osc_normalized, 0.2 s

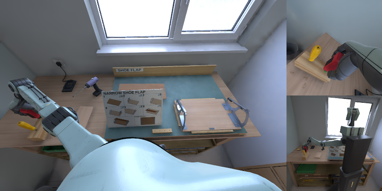R 673 555 168, 0 0 -100, 28 96 0, 52, tips 19 20 149, 31 92 150, 8 92 150, -13 48 80. Base. Head -20 52. Camera 100 -25 799, 57 -21 -79, -34 -94 0

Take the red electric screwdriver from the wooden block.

[0.000, 0.000, 0.000, 0.000, 0.000, 0.000, 0.23, 0.000, 0.010, 0.000, 0.000, -0.014, 0.000, 0.000, -0.014, 0.000, 0.000, 0.000, 0.000, 0.000, 0.000, 0.000, 0.000, 0.000]
